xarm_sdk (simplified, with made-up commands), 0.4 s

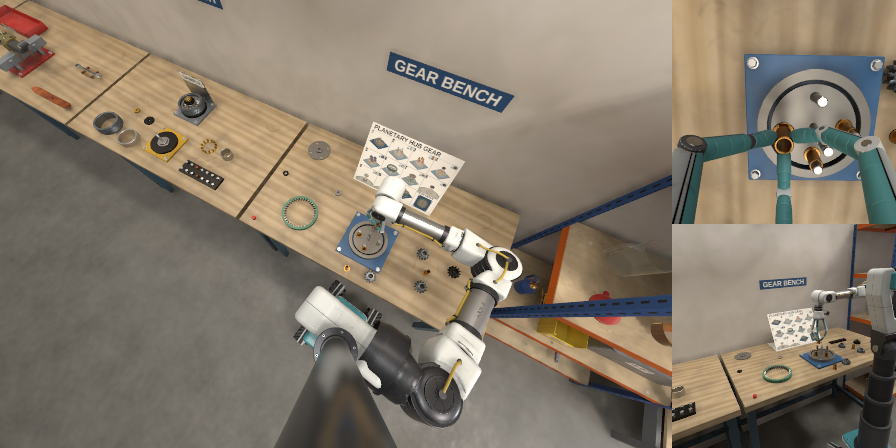R 435 123 124, -1 -1 -100, -94 35 0, 15, tips 0 -15 199, 13 6 199, -10 6 199. Base. Camera 23 31 1124, 29 22 -93, 60 -80 0
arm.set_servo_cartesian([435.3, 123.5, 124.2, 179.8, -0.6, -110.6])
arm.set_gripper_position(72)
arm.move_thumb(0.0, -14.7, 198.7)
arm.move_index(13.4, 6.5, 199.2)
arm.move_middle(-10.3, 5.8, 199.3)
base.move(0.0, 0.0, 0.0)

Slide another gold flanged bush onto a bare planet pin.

arm.set_servo_cartesian([433.6, 132.3, 119.4, 179.6, 0.2, -109.9])
arm.set_gripper_position(2)
arm.move_thumb(0.0, -5.4, 195.6)
arm.move_index(-0.5, -2.2, 193.4)
arm.move_middle(2.3, -1.1, 194.3)
base.move(0.0, -0.1, 0.0)
